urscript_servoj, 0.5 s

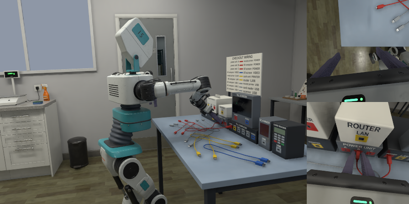R joints 95 21 -116 86 -133 68 103, 665 -166 46, 68 -24 -69, -34 -94 0, 22. L joints 120 73 -108 122 -81 89 36, 388 315 147, 10 -2 -99, -21 -98 0, 128. Torso joints 324. Base. Camera -503 -1241 444, 49 86 -15, 86 -50 -5
servoj([1.6591, 0.3725, -2.0279, 1.5036, -2.3253, 1.1908, 1.7914]) # right
rq_move(211) # right
servoj([2.0964, 1.2686, -1.8931, 2.1323, -1.4076, 1.5595, 0.6363]) # left
rq_move(0) # left
set_torso([0.324])
set_base([0.000, 0.000, 0.0000])

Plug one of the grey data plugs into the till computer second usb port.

servoj([1.7433, 0.4062, -2.0331, 1.6437, -2.2896, 1.2340, 1.8068]) # right
servoj([2.1010, 1.2667, -1.8896, 2.1297, -1.4019, 1.5653, 0.6360]) # left
set_torso([0.321])
